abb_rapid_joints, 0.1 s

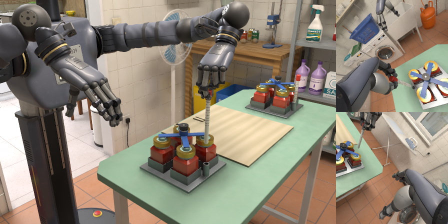R joints 78 59 -48 120 -103 91 -145, 490 -226 286, 1 0 -100, 94 34 0, 96, tips 15 -12 123, 21 106 124, 4 106 125, -13 107 122, -28 104 102. L joints 97 25 -79 61 118 -82 -51, 611 75 272, 0 0 -100, 1 100 0, 10, tips 15 -34 125, 24 -58 126, 6 -59 126, -10 -43 56, -22 -41 51. Torso joints 685. Base. Camera 990 -634 557, -54 74 -39, 81 59 -1
T_ROB_R: MoveAbsJ [78.3,58.7,-48.2,119.8,-102.9,91.0,-144.8], vmax, fine, tool0;
T_ROB_R: g_MoveTo 96.0;
T_ROB_R: Set_thumb [14.9,-12.0,123.1];
T_ROB_R: Set_index [21.1,105.6,124.2];
T_ROB_R: Set_middle [3.9,106.3,125.3];
T_ROB_R: Set_ring [-12.5,106.7,121.6];
T_ROB_R: Set_little [-28.2,104.4,102.2];
T_ROB_L: MoveAbsJ [96.9,24.6,-79.0,60.9,118.2,-82.3,-51.5], vmax, fine, tool0;
T_ROB_L: g_MoveTo 9.7;
T_ROB_L: Set_thumb [15.1,-33.7,124.6];
T_ROB_L: Set_index [24.4,-57.6,125.8];
T_ROB_L: Set_middle [6.0,-59.3,125.6];
T_ROB_L: Set_ring [-9.8,-43.2,55.6];
T_ROB_L: Set_little [-22.0,-41.4,50.8];
Set_torso [685.2];
Set_base [0.0,0.0,0.0];

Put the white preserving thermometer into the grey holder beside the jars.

T_ROB_R: MoveAbsJ [78.3,58.6,-48.2,119.8,-102.8,91.0,-144.7], vmax, fine, tool0;
T_ROB_L: MoveAbsJ [93.2,25.1,-79.1,62.6,116.1,-78.9,-52.4], vmax, fine, tool0;
T_ROB_L: g_MoveTo 0.0;
T_ROB_L: Set_thumb [16.2,-46.1,121.0];
T_ROB_L: Set_index [22.3,-50.9,122.8];
T_ROB_L: Set_middle [5.6,-53.5,122.5];
T_ROB_L: Set_ring [-9.9,-43.4,55.4];
T_ROB_L: Set_little [-21.7,-41.4,50.8];
